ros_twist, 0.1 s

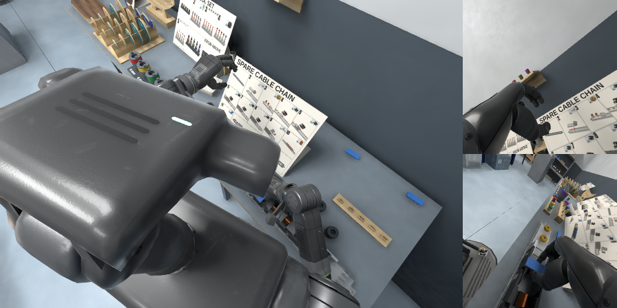R 259 -56 53, -1 1 -100, 34 94 1, 8, tips 16 30 124, 15 61 125, 6 45 63, -10 43 56, -22 42 50. L 468 200 332, 68 -19 -71, -68 18 -71, 41, tips 15 -19 124, 24 -75 125, 6 -74 125, -10 -40 66, -22 -39 59. Base. Camera 14 -88 817, 39 25 -88, 49 -87 -3

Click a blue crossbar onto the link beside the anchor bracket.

right_twist: {linear: {x: 0.001, y: 0.000, z: 0.006}, angular: {x: 0.00, y: 0.00, z: 0.00}}
right_gripper: {position: 0.000}
right_thumb: {thumb_x: 0.000, thumb_y: 0.000, thumb_z: 0.000}
right_index: {index_x: 0.000, index_y: 0.000, index_z: 0.000}
right_middle: {middle_x: 0.000, middle_y: 0.000, middle_z: 0.000}
right_ring: {ring_x: 0.000, ring_y: 0.000, ring_z: 0.000}
right_little: {little_x: 0.000, little_y: 0.000, little_z: 0.000}
left_twist: {linear: {x: 0.002, y: 0.002, z: 0.006}, angular: {x: 0.00, y: 0.00, z: 0.00}}
left_gripper: {position: 0.041}
left_thumb: {thumb_x: 0.000, thumb_y: 0.000, thumb_z: 0.000}
left_index: {index_x: 0.000, index_y: 0.000, index_z: 0.000}
left_middle: {middle_x: 0.000, middle_y: 0.000, middle_z: 0.000}
left_ring: {ring_x: 0.000, ring_y: 0.000, ring_z: 0.000}
left_little: {little_x: 0.000, little_y: 0.000, little_z: 0.000}
cmd_vel: {linear: {x: 0.000, y: 0.000}, angular: {z: 0.00}}
